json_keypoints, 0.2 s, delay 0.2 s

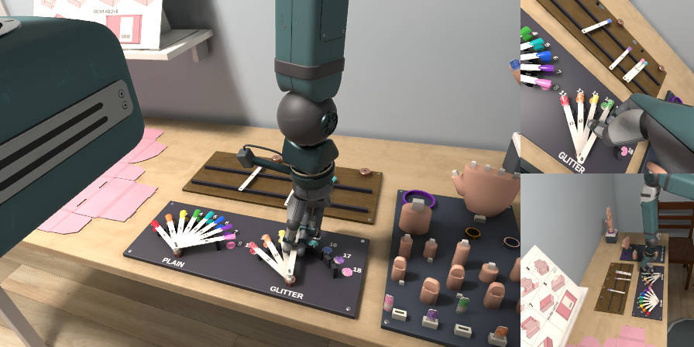R 349 -145 837, -52 0 -85, 85 -7 -52, 0, tips 43 47 119, 20 46 120, 5 40 63. Base. Camera -45 -256 1273, 76 33 -56, 34 -93 -9
{"arm": {"points": [412.2, -145.0, 939.5, 340.8, -144.7, 842.5, 357.8, -146.1, 832.1], "thumb": [43.2, 46.5, 118.9], "index": [20.3, 46.0, 119.8], "middle": [5.1, 39.6, 62.9]}, "base": [0.0, 0.0, 0.000]}

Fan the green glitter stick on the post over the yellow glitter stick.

{"arm": {"points": [413.3, -144.9, 934.8, 341.9, -145.5, 837.9, 358.9, -146.7, 827.4], "thumb": [42.0, 46.4, 119.2], "index": [20.4, 45.7, 120.2], "middle": [5.1, 39.7, 62.9]}}
